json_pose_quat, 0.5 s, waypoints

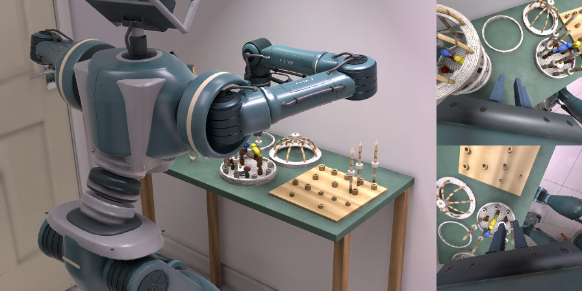R 351 -68 165, 0 1 -100, -87 -50 -1, 17. L 384 210 110, 43 -34 -84, -62 -79 0, 21. Base. Camera -906 -1119 864, 66 63 -41, 68 -73 -4
{"right": {"position": [0.351, -0.068, 0.165], "rotation": [0.003, -0.866, 0.499, 0.000], "gripper": 0.017}, "left": {"position": [0.384, 0.210, 0.110], "rotation": [0.093, 0.906, -0.314, 0.269], "gripper": 0.021}, "base": [0.000, 0.000, 0.000]}

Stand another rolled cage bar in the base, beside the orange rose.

{"right": {"position": [0.434, -0.247, 0.165], "rotation": [0.000, -0.867, 0.499, 0.000]}}
